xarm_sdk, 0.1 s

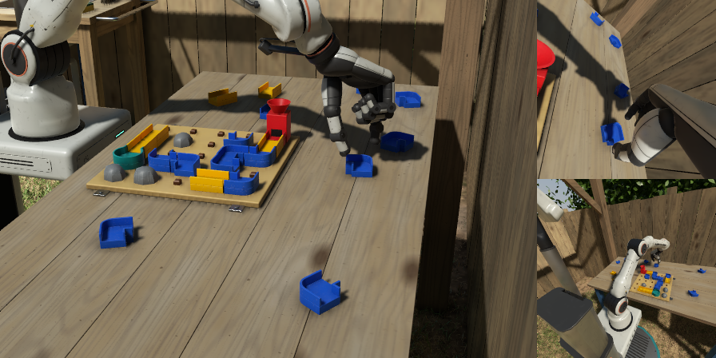R 797 -60 65, 20 -14 -97, 57 82 0, 39, tips 21 24 177, 21 108 178, 9 61 105, -14 57 94, -30 55 85. Base. Camera 970 -1284 545, -26 87 -42, 96 28 -1
arm.set_servo_cartesian([796.8, -60.2, 65.4, -180.0, 14.2, 145.5])
arm.set_gripper_position(243)
arm.move_thumb(21.2, 24.5, 176.6)
arm.move_index(21.2, 108.1, 178.1)
arm.move_middle(9.2, 61.5, 105.3)
arm.move_ring(-13.8, 57.3, 93.9)
arm.move_little(-30.2, 55.1, 84.7)
base.move(0.0, 0.0, 0.0)

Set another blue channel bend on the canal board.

arm.set_servo_cartesian([795.9, -61.3, 56.5, -180.0, 14.1, 145.4])
arm.set_gripper_position(244)
arm.move_thumb(21.4, 23.8, 176.6)
arm.move_index(21.2, 108.7, 178.1)
arm.move_middle(9.2, 61.8, 105.0)
arm.move_ring(-13.8, 57.4, 93.6)
arm.move_little(-29.9, 55.0, 84.6)
base.move(-0.1, -0.3, 0.0)
